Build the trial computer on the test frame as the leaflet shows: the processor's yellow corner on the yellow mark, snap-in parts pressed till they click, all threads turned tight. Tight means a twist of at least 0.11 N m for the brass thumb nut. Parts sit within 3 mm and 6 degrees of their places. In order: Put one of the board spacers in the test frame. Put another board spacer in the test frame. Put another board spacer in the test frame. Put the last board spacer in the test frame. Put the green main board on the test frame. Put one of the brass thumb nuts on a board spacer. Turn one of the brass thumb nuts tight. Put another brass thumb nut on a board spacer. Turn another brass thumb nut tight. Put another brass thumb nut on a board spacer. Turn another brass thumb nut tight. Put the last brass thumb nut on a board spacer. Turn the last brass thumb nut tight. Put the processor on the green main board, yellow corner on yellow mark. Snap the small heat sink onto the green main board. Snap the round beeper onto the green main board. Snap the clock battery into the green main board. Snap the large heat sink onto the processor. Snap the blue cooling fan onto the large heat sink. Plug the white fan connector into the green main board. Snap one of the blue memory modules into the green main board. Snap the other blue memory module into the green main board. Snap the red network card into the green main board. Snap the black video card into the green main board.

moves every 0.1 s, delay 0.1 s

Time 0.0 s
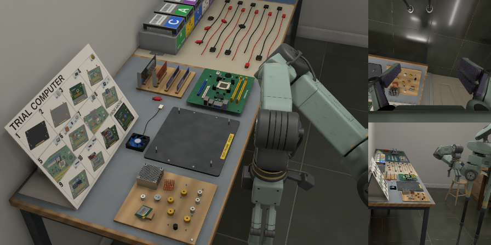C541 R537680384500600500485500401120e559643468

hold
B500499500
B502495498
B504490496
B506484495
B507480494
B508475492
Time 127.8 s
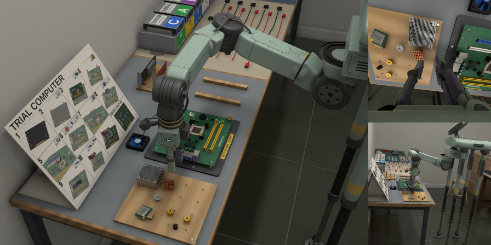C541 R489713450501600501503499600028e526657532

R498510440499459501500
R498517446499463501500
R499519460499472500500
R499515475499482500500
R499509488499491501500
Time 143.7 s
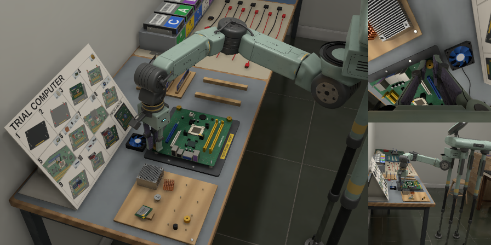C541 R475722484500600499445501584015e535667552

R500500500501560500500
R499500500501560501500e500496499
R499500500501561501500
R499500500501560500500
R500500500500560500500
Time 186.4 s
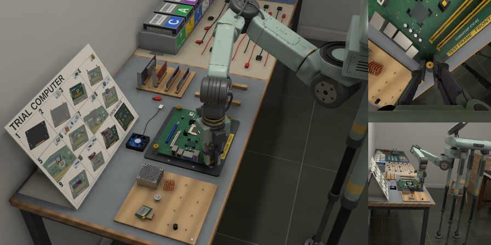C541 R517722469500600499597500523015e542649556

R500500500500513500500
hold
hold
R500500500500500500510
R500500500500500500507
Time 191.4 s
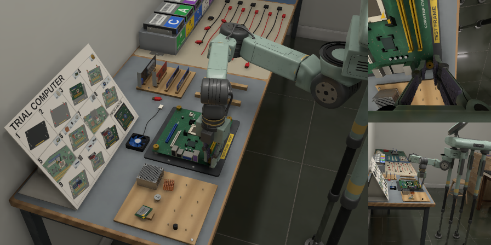C541 R517722469500600500582500443015e537673557

R500500500500557501500
R500500500500560501500
R500500500500560501500
R500500500500561500500
R500500500500560500500
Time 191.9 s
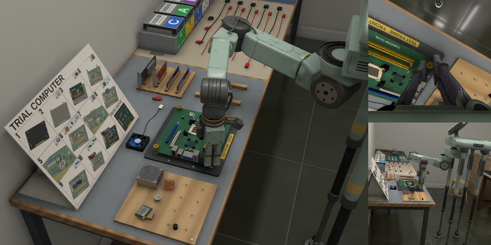C541 R517722469500600500491500400015e538667557

R500500500500561501500
R500500500501561500500
R500500500501561500500
R500500499500560500500e502488498
R500500499500561500500
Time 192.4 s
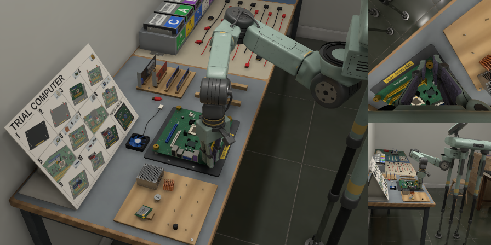C541 R517723469501600500407501463015e540660557

R500500499501561500500
R500500500501561500500
R500500500500560500500
R500500499500559501500
R500500499501561501500e501491497
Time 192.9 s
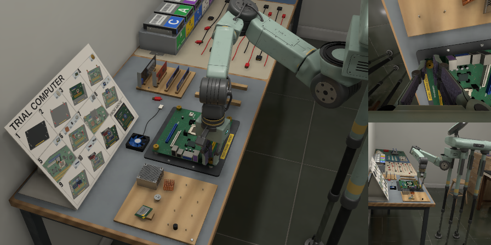C541 R517723469501600500425501566015e542651556

R500500499500561500500e499502500
R500500500500560500500
R500500500500559500500e500502500
R500500500500560500500e500503501
R500499500500560500500e500500499
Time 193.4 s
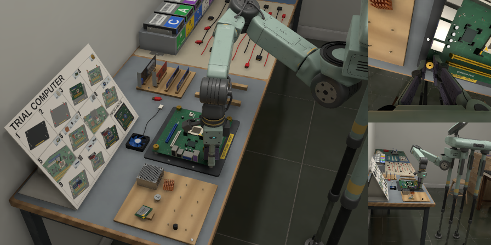C541 R517723469500600499526501597015e542651556

R500500500500559500500e499502499
R500500500501559500500e500498499
R500500500501560500500
R500499500501556500500
R500499500501537500500
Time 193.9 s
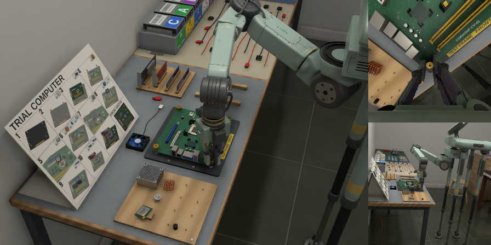C541 R517723469500600499597500524015e543646555

R500499500500514500500
hold
hold
hold
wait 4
R500498499500500500510
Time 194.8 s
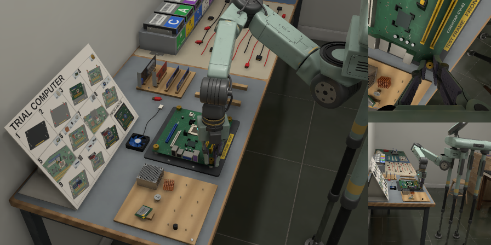C541 R517723469500600500599500511015e544645555

R500498499500500500508
hold
hold
R500501501500486500500e498508502
R500501501500463500500
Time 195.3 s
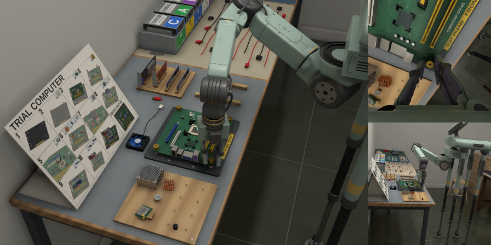C541 R517722469500600500598500519023e543646555

R500500500500447500500
R500500499500441500500
R500500499500440500500
R501501500500440500500e494521502
R500500500500439500500
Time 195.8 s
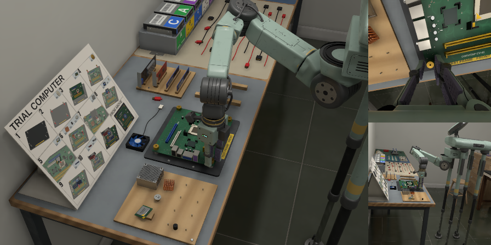C541 R517722469500600499534501594023e541656557

R500500500500439500500
R500500500500439500500
R501500500500440500500
R501500500500439500500
R500500500500439500500e496517499
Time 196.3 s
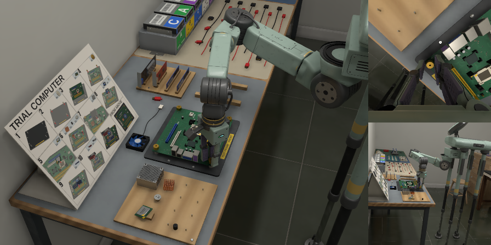C541 R517722469500600499432501573023e539663557

R500500500500439500500
R500500501500440500500
R500500501501440500500
R500500500501440500500
R500500500500439499500
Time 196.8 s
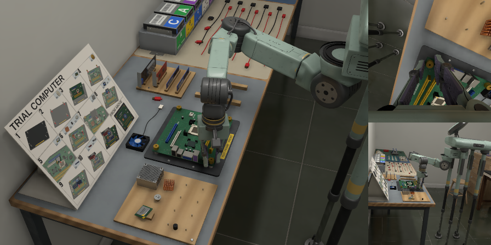C541 R517722469500600500404500472023e537670557

R500500500500441499500
R500500500500440500500
R500501500500440500500e501498502
R499500501500439500500
R499500501500440500500
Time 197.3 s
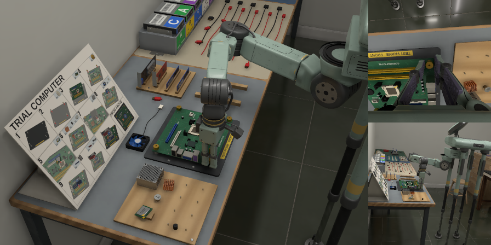C541 R517722469500600500481500402023e537672557

R500500500500440499500
R500500500500441500500
R500500499500440500500e501493501
R500500500500439500500e502488501
R499500500500452500500
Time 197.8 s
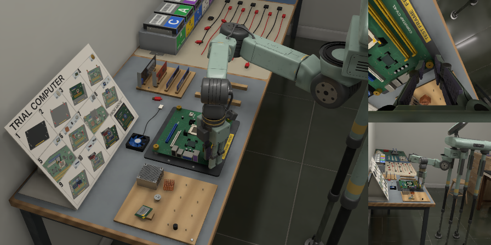C541 R517722469499600500578501438023e537672557

R500500500500476500500
hold
hold
R500500500500500500500
hold
hold
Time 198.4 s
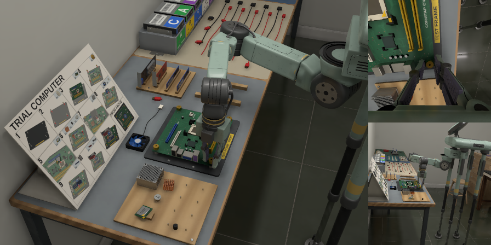C541 R517722469499600500590501456023e537673557

hold
hold
R500501500
hold
hold
hold
R500500500500500500477
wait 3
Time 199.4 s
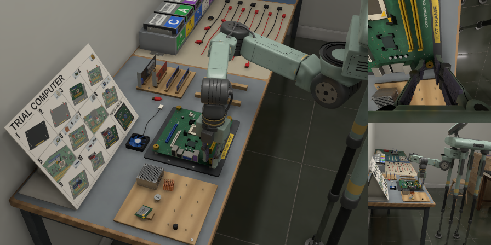C541 R517722469499600500590501456017e537673557

hold
hold
hold
hold
R500500500500513500500
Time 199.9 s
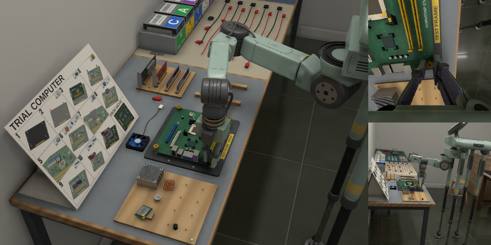C541 R517722469499600500590501456016e537673557

R500500500500537500500
R500500500500554500500
R500500500500560500500
R501500500500560500500
R501500500500560500500
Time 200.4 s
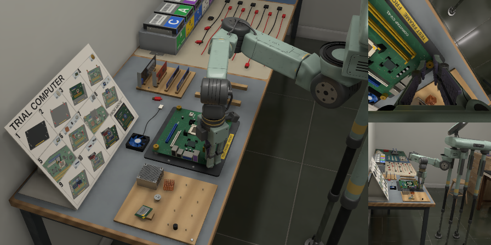C541 R517722469500600500532500405015e538668557

R501500500500560500500
R501500500500559500500
R501500499500560500500
R501500499501561500500
R500500499501561500500
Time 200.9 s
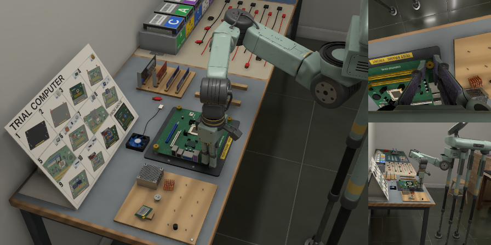C541 R517723469500600500431500427015e540660557

R500500499500560500500
R500500499500560500500e503487499
R500500499500561500500
R500500499500560501500
R500500499500560501500
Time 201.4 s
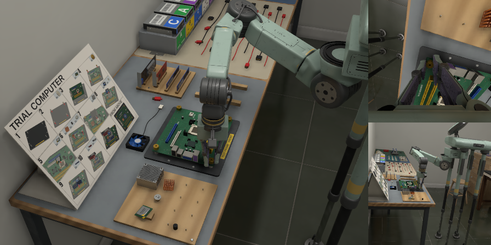C541 R517723469501600500404501528015e542652556

R500500499500561500500e501498500
R499500499500560500500e499502499
R499500499500560500500e499502500
R499500499501560501500e499502501
R499500500501560501500
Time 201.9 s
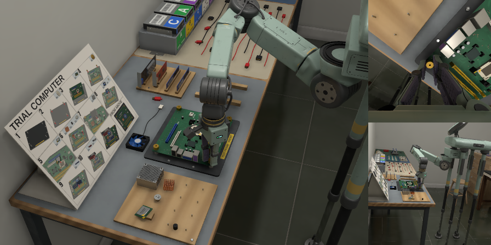C541 R517723469501600499482501598015e542651556

R499500500500560500500e500502501
R499500500500561500500e499502500
R499500500500561500500e499500498
R499500500500561500500e499502499
R499500500501560500500
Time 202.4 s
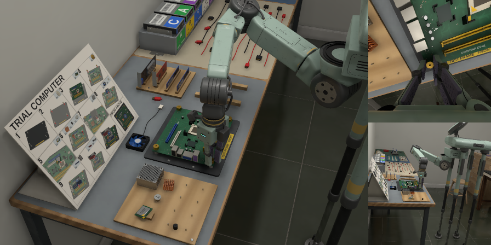C541 R517723469500600499579500562015e542651556

R499500500501548500500e501492497
R500500500500523500500
hold
R500500500500501500500
hold
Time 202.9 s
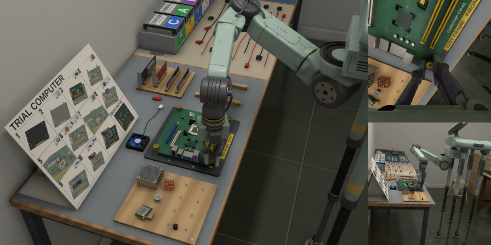C541 R517723469500600500599500512015e543649555

hold
R500500500500500500510
R500500500500500500508
hold
hold
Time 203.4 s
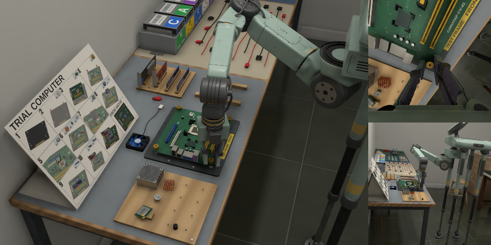C541 R517723469500600499599500511024e543649555

R500500500500487500500
R500500500500464500500
R500500500500447500500
R500500500500442500500
R500500500500442500500
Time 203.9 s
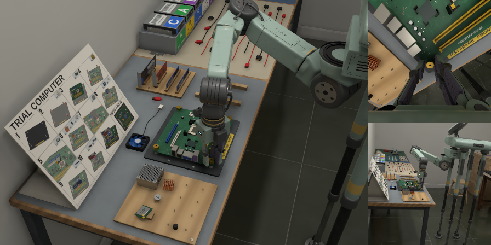C541 R517723469500600500571500570024e541654556

R500500499500442500500e495519502
R501500500500442500500
R501501500500442500500
R500500500500442500500
R500500500500441500500
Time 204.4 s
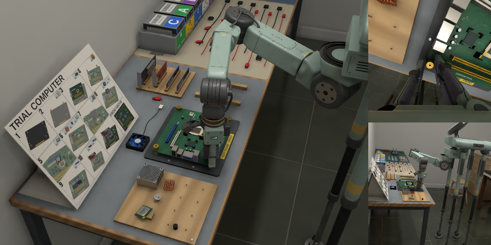C541 R517723469500600500474500597024e539662557

R500500500500441500500
R500500500500441500500
R500500500500442500500e497515500
R501500500500441500500
R501501500500441499500
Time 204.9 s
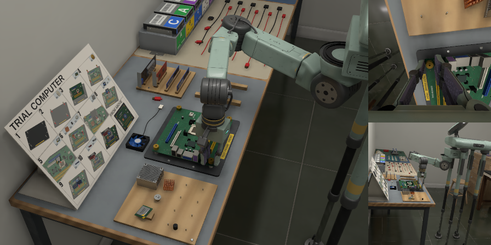C541 R517723469500600500403500523024e538669557

R500501500500442500500
R499500501500441500500
R500500501500441500500
R500500500500455500500e498510498
R500500500501476500500
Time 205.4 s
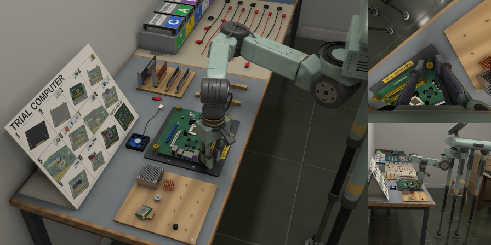C541 R517723469500600500428500431024e537674557

hold
hold
hold
R500500500500501500477
hold
hold
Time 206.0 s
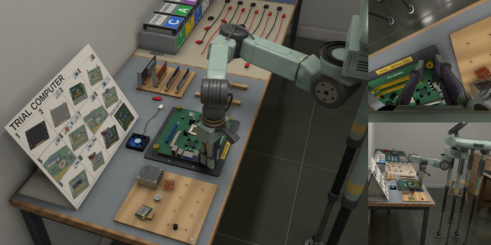C541 R517723469500600501432501427018e537675556

hold
hold
hold
hold
hold
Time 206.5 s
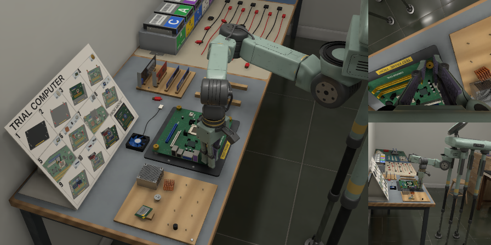C541 R517723469500600501432501427016e537675556

R500500500500513500500
R500500500500536500500
R500500500500553500500
R500500500500558501500
R500500500500561501500
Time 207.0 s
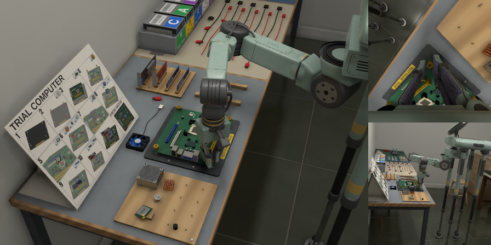C541 R517723469501600500401501484015e537671557

R500500499500560501500e502490501
R500500499500561501500
R500500499500559501500
R500500500500560501500
R500500500500560500500e503489501
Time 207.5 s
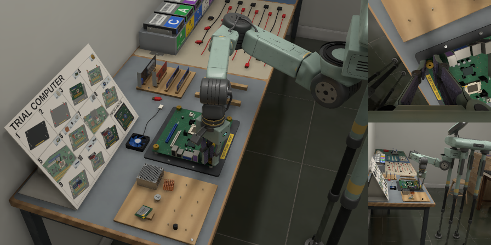C541 R517723469501600500432501573015e538666557

R500500499500560500500
R500500499500561500500
R500500500500562500500
R500500500500560500500e503486498
R500500500501560500500
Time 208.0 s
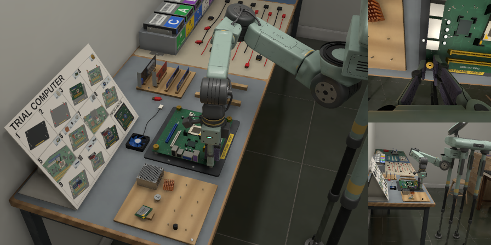C541 R517723469500600499543501590015e541657557

R500500500500562500500
R500500499500549500500
R500500500500525500500
hold
hold
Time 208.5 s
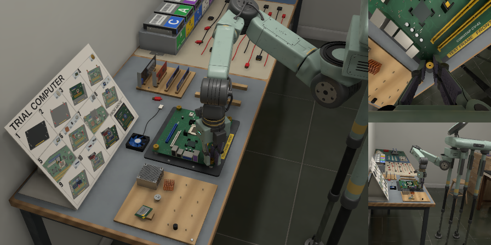C541 R517723469500600500589500545015e542652556

R500500500500500500510
R500500500500499500509
hold
hold
hold
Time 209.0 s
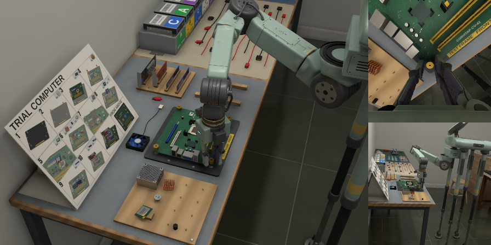C541 R517723469500600500589500545024e542652556

hold
R500493500
R500485500
R499477499e502494499
R496476496500499500512
R489483490499497498500
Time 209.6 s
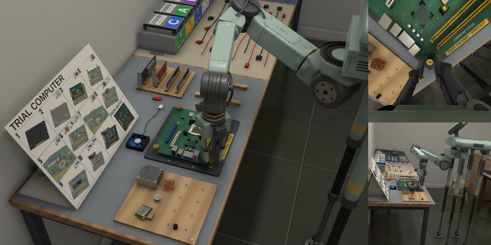C541 R517716469500600499589500545025e543649556

R480492483497495497500
R471498475496492496500
R464500468495490495500
R461501464495489494500
R459501463495489494500
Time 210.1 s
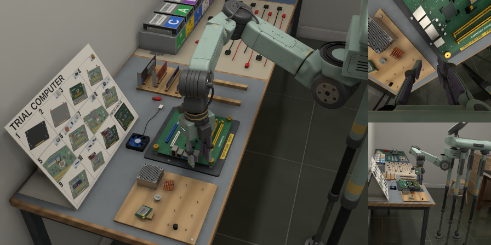C541 R503712457508600494582497557036e531654542

R459501464496489495500
R459500464496489495500
R459500463496489494500
R460501465496490494500
R462503466496490495500
